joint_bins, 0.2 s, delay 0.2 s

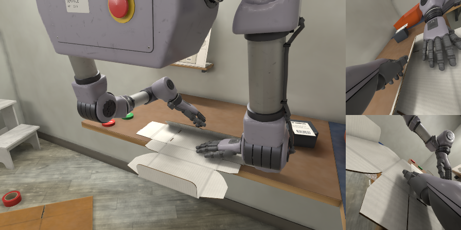R joints 6 7 56 -118 76 64, 376 -107 784, 1 25 -97, 0 97 25, 29, tips 56 104 75, 30 143 97, 5 154 101, -20 144 99, -44 122 85. L joints 5 -1 81 -149 62 121, 468 65 857, 3 -3 -100, -65 76 -4, 0, tips 64 -96 79, 24 -80 105, 5 -84 111, -14 -78 106, -33 -68 91. Torso joints 587. Base. Camera -383 -290 1350, 81 42 -42, 46 -89 2

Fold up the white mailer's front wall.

128 128 128 128 128 128 39 128 128 128 128 128 128 128 128 128 128 128 128 128 128 128 133 127 127 124 128 136 0 128 128 128 128 127 129 128 128 128 128 128 128 128 128 128 128 128 128 128
